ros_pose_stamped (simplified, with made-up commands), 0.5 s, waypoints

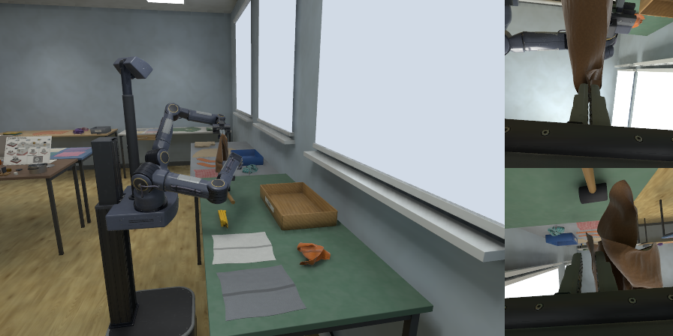R 488 179 217, -2 89 -46, -100 -2 0, 16. L 453 243 414, 2 -95 -32, 100 2 -1, 2. Base. Camera 312 -1622 688, 17 95 -25, 99 -17 0
right_pose: {position: {x: 0.4885, y: 0.1792, z: 0.2172}, orientation: {x: -0.610, y: 0.596, z: 0.373, w: 0.364}}
right_gripper: {position: 0.0161}
left_pose: {position: {x: 0.4534, y: 0.2433, z: 0.4143}, orientation: {x: 0.568, y: 0.581, z: -0.410, w: 0.415}}
left_gripper: {position: 0.0021}
base: {forward: 0.0000, left: 0.0000, turn_left: 0.000}

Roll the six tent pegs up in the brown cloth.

right_pose: {position: {x: 0.4888, y: 0.1777, z: 0.2050}, orientation: {x: -0.610, y: 0.596, z: 0.374, w: 0.364}}
right_gripper: {position: 0.0160}
left_pose: {position: {x: 0.4535, y: 0.2434, z: 0.4143}, orientation: {x: 0.568, y: 0.581, z: -0.410, w: 0.414}}
left_gripper: {position: 0.0000}
